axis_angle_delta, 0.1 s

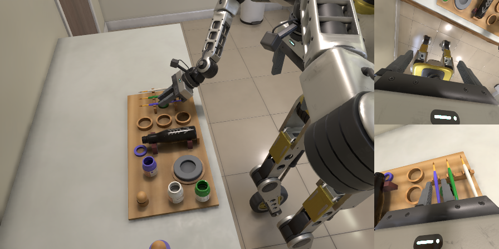R 440 -365 58, 81 -11 -57, -14 -99 0, 24. L 214 29 371, 0 0 -100, 0 -100 0, 110. Base. Camera 535 413 763, -16 -66 -74, -96 29 -5

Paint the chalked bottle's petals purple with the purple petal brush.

right position: 0.0 0.0 -0.2; rotation: 0.04 0.16 -0.99 0.3
left position: 0.0 0.0 0.0; rotation: 0.13 0.97 -0.19 0.1
base: 0.0 0.0 0.0
